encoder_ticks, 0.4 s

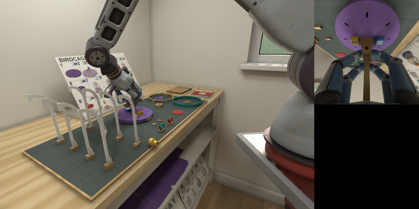R joints 29 41 100 -46 57 39, 704 -400 890, -38 -48 -79, 80 -59 -3, 13, tips 19 -13 146, 18 16 145, -18 4 145, -18 -5 145. Torso joints 378. Base. Camera 641 311 1105, -4 -94 -33, -100 5 -2
2375,2513,3181,1521,2700,2495,13,19,-13,146,18,16,145,-18,4,145,-18,-5,145,378,0,0,2048

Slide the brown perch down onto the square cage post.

2375,2512,3182,1522,2700,2495,9,19,-14,146,18,15,146,-18,4,145,-18,-5,145,378,0,0,2048
